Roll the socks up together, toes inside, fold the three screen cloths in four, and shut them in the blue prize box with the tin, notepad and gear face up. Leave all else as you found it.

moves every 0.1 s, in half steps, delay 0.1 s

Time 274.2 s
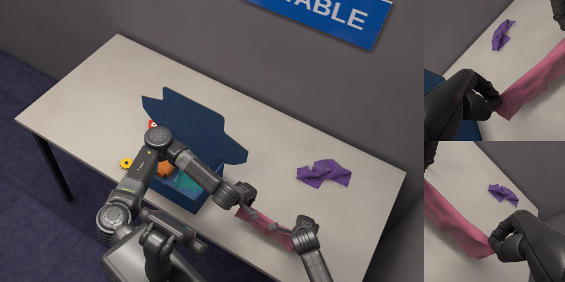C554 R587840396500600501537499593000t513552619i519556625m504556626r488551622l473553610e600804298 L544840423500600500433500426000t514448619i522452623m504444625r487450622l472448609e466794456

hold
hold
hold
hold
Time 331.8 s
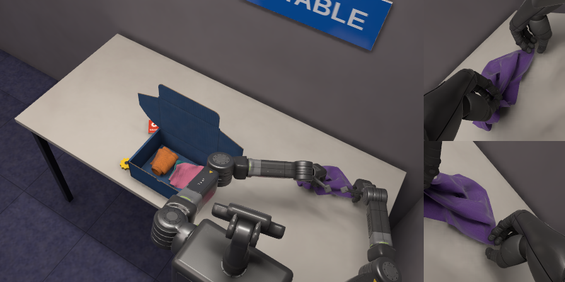C554 R661874452500600501524500597012t515533624i521561626m504560625r488561622l473563609e642817351 L619867462506600497429502430000t516451621i524443625m503445625r487449622l473447609e519813443

R501502482i500500499m500501500
R499494487t500494500i500506499m500506500r500506500l500506500
R497486492t500499500i500502499m500501500r500501500l500501500
R494472497t500495500i500506500m500505500r500505500l500505500e508482497
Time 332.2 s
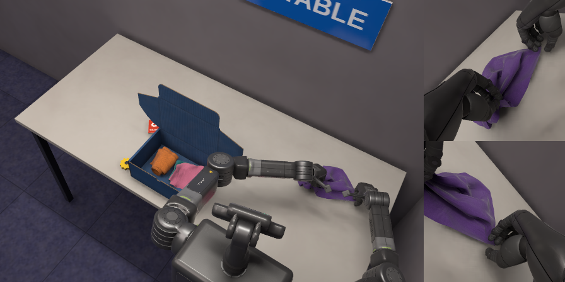C554 R661874449500600500524500597018t515531624i521563625m504563625r488564622l473566609e644817348 L620867462506600497429502430000t516451621i524443625m503445625r487449622l473447609e519813443

R493460499t500491500i500508500m500509500r500508500l500508500
R494464500i500508500r500509500l500509500
R496482499
hold
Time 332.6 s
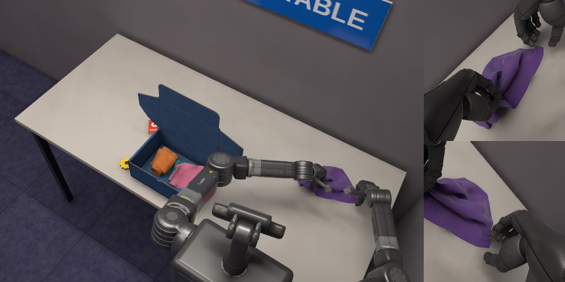C554 R661868449500600500524500597034t515522624i521571625m504572625r488572622l473574609e645813347 L620867462506600497429502430000t516451621i524443625m503445625r487449622l473447609e519813443

hold
hold
R490502516503496500500t500499500i500501500r500501500l500501500
R484508530503492500500m500501500
R483512531504490499500
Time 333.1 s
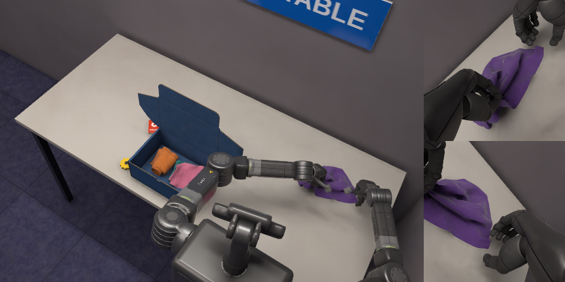C554 R660869451500600501522499598037t515521624i521573625m504572625r488573622l472575609e644814350 L620867462506600497429502430000t516451621i524443625m503445625r487449622l473447609e519813443

R489512523504490499500
R494512511
R496512504
R497512500
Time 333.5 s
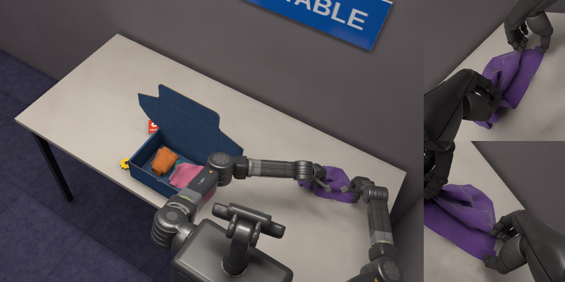C554 R658872455500600503517497599038t515521624i521573625m504573625r488574622l472575609e641816353 L620867462506600497429502430000t516451621i524443625m503445625r487449622l473447609e519813443

R497514500
R497510500
R497506500
hold
